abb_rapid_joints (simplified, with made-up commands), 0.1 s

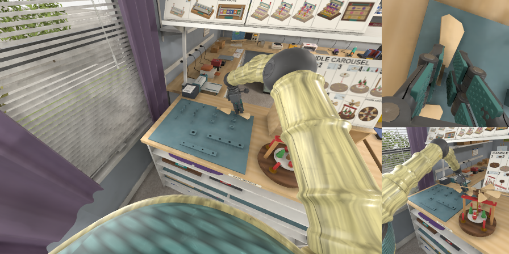R joints 111 -15 15 54 -35 -71 127, 933 -5 67, -1 -45 -89, -100 1 0, 16. Torso joints 671. Camera 125 30 660, 64 26 -72, 38 -93 0
MoveAbsJ [111.1,-15.5,14.6,53.7,-35.0,-71.3,126.8], v10, fine, tool0;
g_MoveTo 16.0;
Set_torso [670.9];

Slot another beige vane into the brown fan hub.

MoveAbsJ [110.7,-15.5,14.3,53.6,-35.0,-70.8,126.9], v40, fine, tool0;
